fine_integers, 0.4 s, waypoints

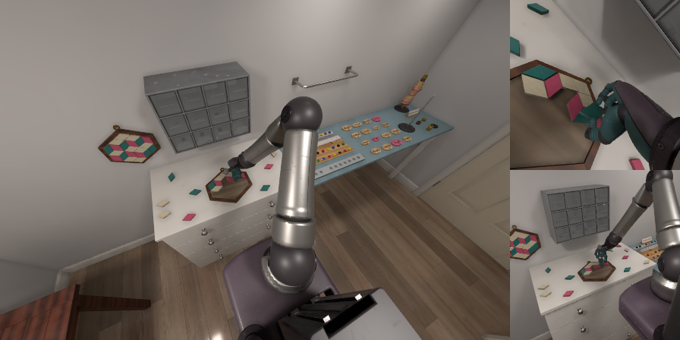R 584 -21 48, 0 0 -100, 98 21 0, 17, tips 17 24 106, 17 69 108, 6 44 67, -9 41 60, -21 41 54. Base. Camera 12 121 795, 57 -26 -78, -42 -91 0
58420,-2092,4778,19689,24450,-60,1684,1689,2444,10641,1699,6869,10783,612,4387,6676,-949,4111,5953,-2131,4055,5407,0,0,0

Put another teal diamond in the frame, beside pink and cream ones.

57767,4303,3486,16238,26967,-8,204,1670,2619,10571,1795,6493,10696,611,4388,6665,-956,4126,5925,-2044,4044,5483,2,10,0
